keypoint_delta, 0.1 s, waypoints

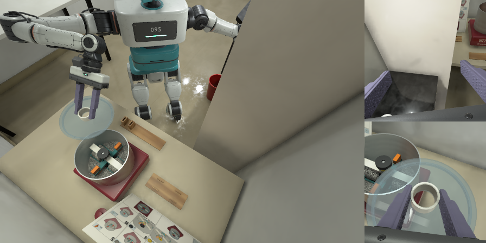R -332 592 352, -22 70 -67, -95 0 31, 49. L 355 490 616, -27 52 -81, -96 -6 28, 128. Base. Camera 1627, 7 87 49, 100 -8 0

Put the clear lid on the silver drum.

R500499499491501504511502499 L499501499501500501501500501 B582501511
